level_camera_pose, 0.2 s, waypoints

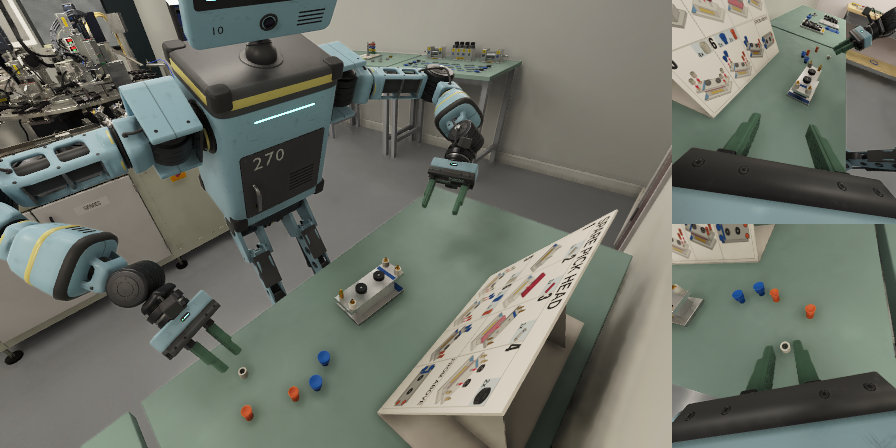R -247 524 312, 66 68 -31, -42 -1 -91, 26. L 219 450 643, -46 50 -73, -85 0 53, 64. Base. Camera 1424, -5 60 80, 100 9 0
R438631328566568469458499409026 L555612411454550427415500553064 B500500500

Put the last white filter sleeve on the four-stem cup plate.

R440633328
